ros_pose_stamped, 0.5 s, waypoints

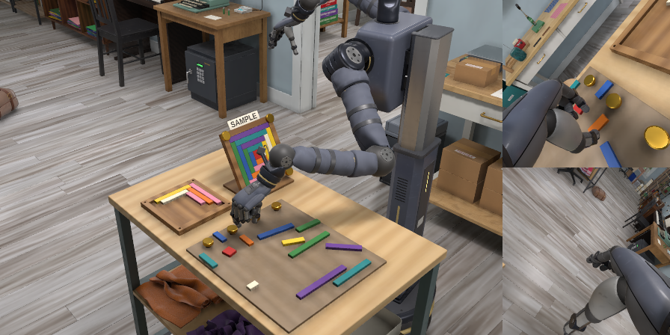R 438 54 341, 0 0 -100, 100 0 0, 96, tips 15 -12 123, 21 106 124, 4 106 125, -13 107 122, -28 104 102. L 69 700 73, 0 0 -100, -45 -89 0, 19, tips 15 -23 124, 15 -70 125, 7 -43 74, -10 -40 66, -22 -39 60. Base. Camera -774 1639 992, 57 -65 -51, -76 -65 -2
right_pose: {position: {x: 0.4375, y: 0.0537, z: 0.3410}, orientation: {x: 0.707, y: 0.707, z: 0.000, w: 0.000}}
right_gripper: {position: 0.0960}
right_thumb: {thumb_x: 0.0149, thumb_y: -0.0120, thumb_z: 0.1231}
right_index: {index_x: 0.0211, index_y: 0.1056, index_z: 0.1242}
right_middle: {middle_x: 0.0039, middle_y: 0.1063, middle_z: 0.1253}
right_ring: {ring_x: -0.0126, ring_y: 0.1067, ring_z: 0.1216}
right_little: {little_x: -0.0282, little_y: 0.1043, little_z: 0.1022}
left_pose: {position: {x: 0.0693, y: 0.6996, z: 0.0730}, orientation: {x: 0.973, y: -0.230, z: 0.001, w: 0.002}}
left_gripper: {position: 0.0186}
left_thumb: {thumb_x: 0.0151, thumb_y: -0.0231, thumb_z: 0.1244}
left_index: {index_x: 0.0152, index_y: -0.0701, index_z: 0.1251}
left_middle: {middle_x: 0.0066, middle_y: -0.0434, middle_z: 0.0737}
left_ring: {ring_x: -0.0103, ring_y: -0.0401, ring_z: 0.0659}
left_little: {little_x: -0.0217, little_y: -0.0388, little_z: 0.0599}
base: {forward: 0.0000, left: 0.0000, turn_left: 0.000}

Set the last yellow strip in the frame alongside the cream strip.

right_pose: {position: {x: 0.4379, y: 0.0534, z: 0.3406}, orientation: {x: 0.707, y: 0.707, z: 0.000, w: 0.000}}
left_pose: {position: {x: 0.0155, y: 0.6722, z: 0.0697}, orientation: {x: 0.998, y: 0.061, z: -0.001, w: 0.003}}
left_gripper: {position: 0.0188}
left_thumb: {thumb_x: 0.0153, thumb_y: -0.0231, thumb_z: 0.1244}
left_index: {index_x: 0.0155, index_y: -0.0693, index_z: 0.1251}
left_middle: {middle_x: 0.0065, middle_y: -0.0436, middle_z: 0.0737}
left_ring: {ring_x: -0.0104, ring_y: -0.0401, ring_z: 0.0657}
left_little: {little_x: -0.0214, little_y: -0.0388, little_z: 0.0599}
base: {forward: 0.0000, left: 0.0000, turn_left: -0.001}
